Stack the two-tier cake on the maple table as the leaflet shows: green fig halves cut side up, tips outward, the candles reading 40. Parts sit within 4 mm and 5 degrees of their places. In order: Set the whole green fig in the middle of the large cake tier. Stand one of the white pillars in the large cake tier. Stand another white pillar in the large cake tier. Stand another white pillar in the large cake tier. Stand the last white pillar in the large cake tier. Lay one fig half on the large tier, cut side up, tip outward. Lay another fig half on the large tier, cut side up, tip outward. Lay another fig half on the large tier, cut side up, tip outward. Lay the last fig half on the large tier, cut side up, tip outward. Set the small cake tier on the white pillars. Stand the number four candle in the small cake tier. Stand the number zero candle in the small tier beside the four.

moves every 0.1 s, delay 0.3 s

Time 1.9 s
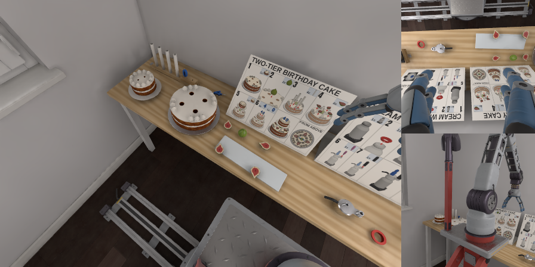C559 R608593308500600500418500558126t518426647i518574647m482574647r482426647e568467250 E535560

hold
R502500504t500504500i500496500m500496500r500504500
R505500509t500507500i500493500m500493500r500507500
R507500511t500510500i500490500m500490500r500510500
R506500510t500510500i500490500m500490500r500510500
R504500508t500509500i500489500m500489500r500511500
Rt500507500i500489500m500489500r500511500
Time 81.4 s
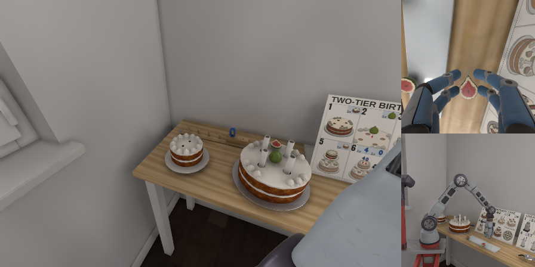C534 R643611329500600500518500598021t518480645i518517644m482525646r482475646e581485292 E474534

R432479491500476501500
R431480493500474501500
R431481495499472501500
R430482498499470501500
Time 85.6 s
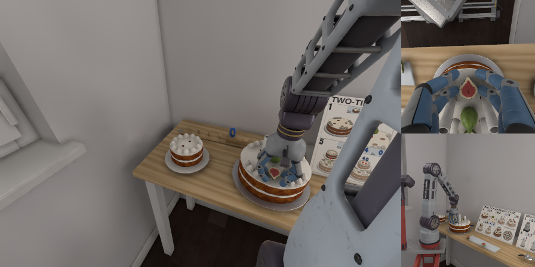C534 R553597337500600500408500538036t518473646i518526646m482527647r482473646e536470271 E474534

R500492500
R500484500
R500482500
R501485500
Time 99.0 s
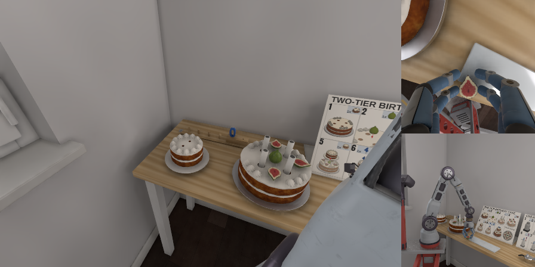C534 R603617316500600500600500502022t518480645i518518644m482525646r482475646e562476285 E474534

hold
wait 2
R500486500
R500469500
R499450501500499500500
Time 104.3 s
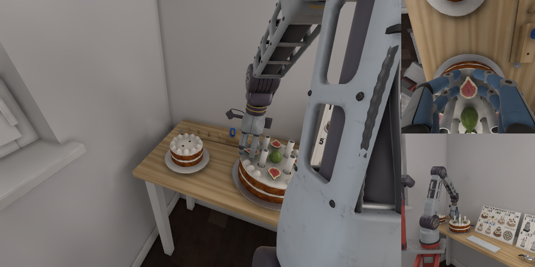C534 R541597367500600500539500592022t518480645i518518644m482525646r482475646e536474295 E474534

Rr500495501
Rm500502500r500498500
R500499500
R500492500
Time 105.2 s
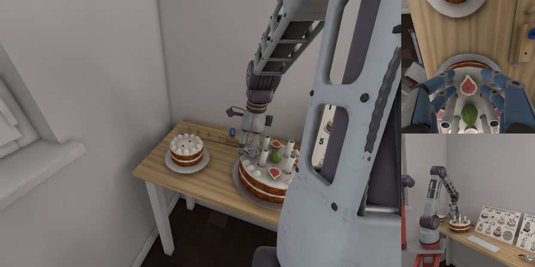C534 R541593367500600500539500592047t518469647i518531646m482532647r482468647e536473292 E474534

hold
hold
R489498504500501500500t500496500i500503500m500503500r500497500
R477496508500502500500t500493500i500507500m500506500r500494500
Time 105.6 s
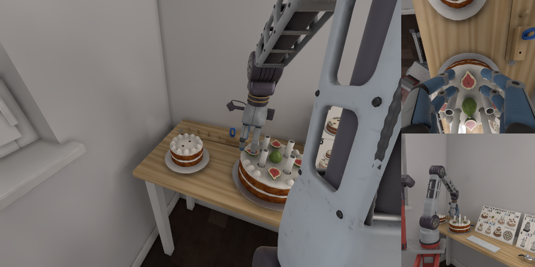C534 R541589367500600500539500592047t518469647i518531646m482532647r482468647e536473290 E474534

R461496512500505500500t500490500i500510500m500510500r500491500
R451497514500507500500t500489500i500512500m500511500r500489500
R443499517500508500500t500489500i500512500m500512500r500488500
R441502518500509501500t500489500i500512500m500512500r500488500
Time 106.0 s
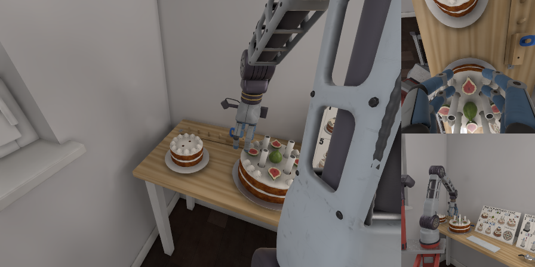C534 R532588370500600500543500590058t518463647i518537646m482537647r482463647e534473292 E474534

R441505518500510501500t500489500i500512500m500512500r500488500
R442507518500510501500t500488500i500512500m500512500r500488500
R444509517501509501500t500488500i500512500m500512500r500488500
R449511515501507501500t500489500i500512500m500512500r500488500
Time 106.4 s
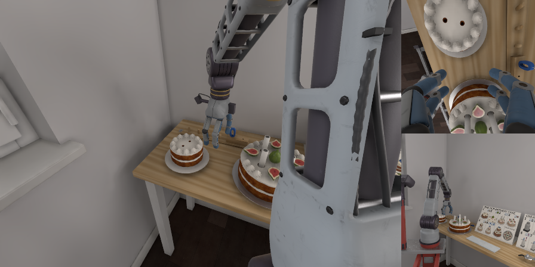C534 R508588377501600499554500584086t518449647i518551647m482551647r482450647e526476300 E474534

R461509511500505501500t500490500i500512500m500512500r500488500
R474507508500503501500t500488500i500511500m500512500r500488500
R488503504t500494501i500508500r500491500
Rt500494500
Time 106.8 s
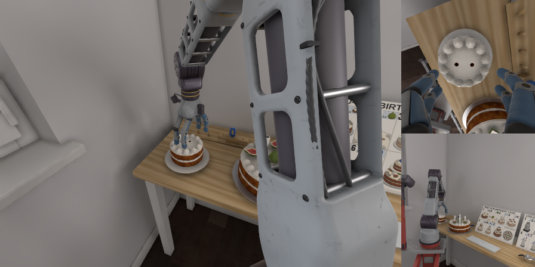C534 R487592383501600499563500578115t518435647i518566647m482566647r482435647e517481309 E474534

R500500500t500499500m500501500r500499500
Rt500499499
hold
hold
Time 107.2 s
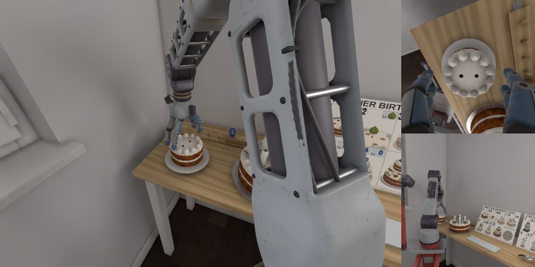C534 R484593384500600500563500577126t518426647i518574647m482574647r482426647e515482310 E474534

Rt500498499i500502499m500502499r500498499
Rt500491495i500509495m500509495r500491495
Rt500481488i500519489m500519489r500481489
Rt500476483i500525484m500525484r500476484
Rt500481485i500521485m500521485r500479485
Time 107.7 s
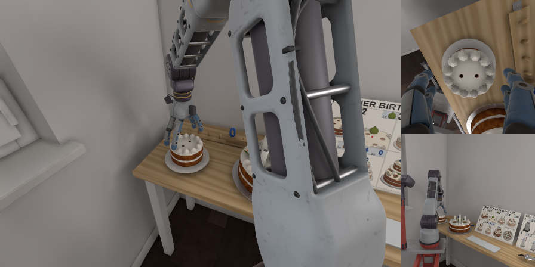C534 R484593384500600500563500577126t518424645i518576646m482576646r482424646e515482310 E474534

Ri500513490r500487490
hold
hold
hold
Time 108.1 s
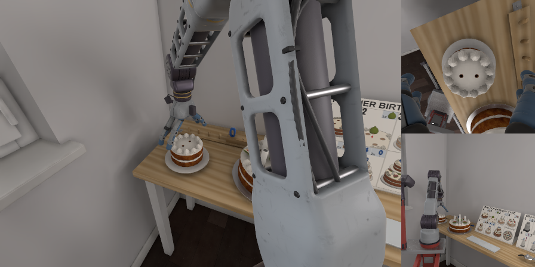C534 R484593384500600500563500577126t518400628i518600630m482600630r482400630e515482310 E474534

R500503500t500504503i500496503m500496503r500504503
R501506500500501500500t500507506i500491505m500492505r500508505
R501508500t500510508i500488507m500489507r500512507
R501508500500501500500t500511509i500488508m500488508r500512508
R500508500t500512509i500489508m500489507r500511508
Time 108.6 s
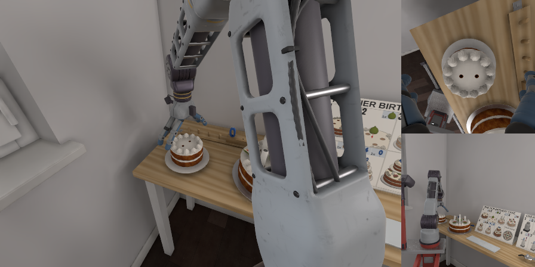C534 R484594385500600500564500577126t518402630i518598631m482598632r482402631e515482311 E474534

R500507501t500511508i500495504m500493505r500506504
R500507501t500505503i500494504m500494504r500506504
R500508500t500499499i500498501m500499500r500503501
R500508499t500502500i500491504m500493503r500509504
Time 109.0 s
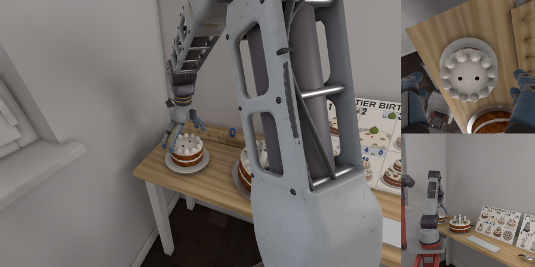C534 R484597385500600500564500576126t518416641i518585640m482585640r482414640e515483312 E474534

R500508500t500499500i500498501m500498501r500501501
R500507500t500499500m500501500r500499500
R501508500t500504502i500493503m500494503r500506503
R500507500t500502501i500501500m500501500r500500501
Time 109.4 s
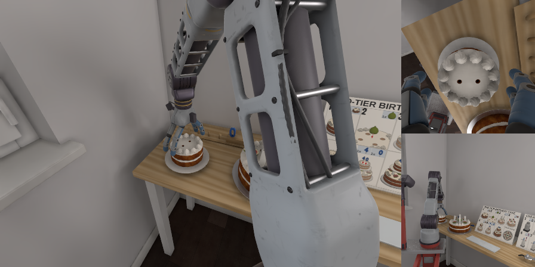C534 R484601385500600500564500576126t518418641i518579643m482580642r482421643e514484314 E474534

R500508500t500504502i500497502m500496502r500505502
R500507500t500499500i500504498m500503499r500497498
R500508500i500502499
R500508500t500499500m500502499
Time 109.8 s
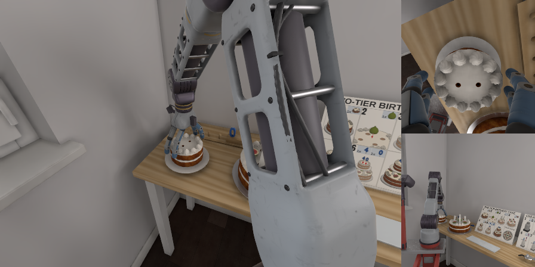C534 R484604385500600500564500576126t518419642i518579644m482579643r482421644e513485315 E474534

R500507500t500503502i500499501m500498501r500500501
R500504500500501500500t500506503i500495503m500494503r500504503
Rt500509504i500491504m500491504r500508504
Rt500511502i500489503m500489503r500511503
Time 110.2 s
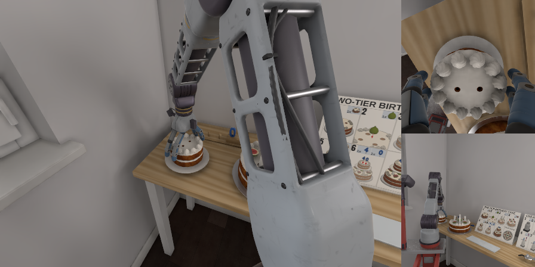C534 R484607385500600500564500576126t518419643i518580643m482581643r482419642e513486317 E474534

Ri500489502m500496501r500512502
Rt500505500i500499501m500503499r500502501
Rt500497500i500498501m500496502r500503502
Rt500496500i500490503m500484504r500510503
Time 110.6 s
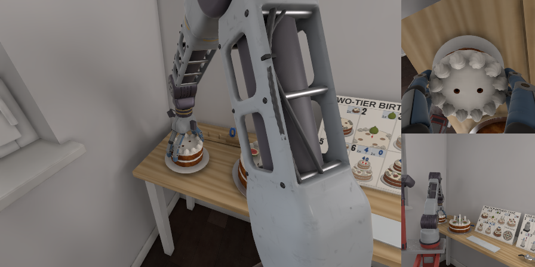C534 R484607385500600500565500576124t518431646i518571646m482573646r482428646e513486317 E474534

Rt500502502i500478505m500476506r500521505
Rt500509503i500474505m500473505r500526505
Ri500478504r500525505
Rm500479504r500525505
hold
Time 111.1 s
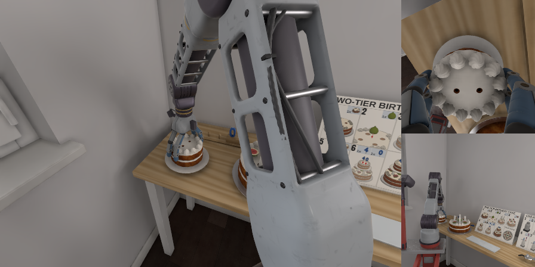C534 R485607385500600500565500576121t518429647i518566648m482568647r482430647e513486317 E474534

hold
hold
Rm500482503
hold
hold
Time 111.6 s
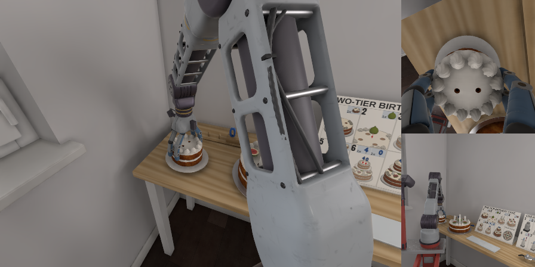C534 R484607385500600500565500576109t518435648i518560649m482562649r482436649e513486317 E474534

Ri500486502
hold
Rm500485502
Rr500517502
Ri500488501m500486502
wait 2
R500498500
R500495500i500490501
R500492500
R500490500m500489501
R500492500i500492501
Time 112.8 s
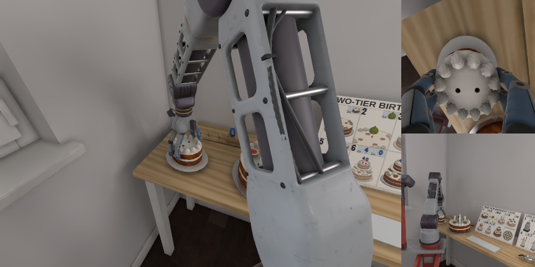C534 R484607385500600500565500576104t518436649i518556650m482558650r482440649e513486317 E474534

R500494500
Rt500502500
hold
R500497500
